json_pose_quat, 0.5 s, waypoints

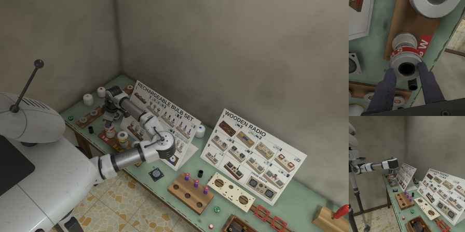R 581 203 112, -11 19 -97, -87 -50 0, 33. Base. Camera 35 -566 1199, 56 37 -74, 62 -78 7
{"arm": {"position": [0.581, 0.203, 0.112], "rotation": [0.054, -0.860, 0.498, 0.098], "gripper": 0.033}, "base": [0.000, 0.000, 0.000]}

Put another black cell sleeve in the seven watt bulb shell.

{"arm": {"position": [0.578, 0.207, 0.132], "rotation": [0.053, -0.861, 0.497, 0.095], "gripper": 0.037}}
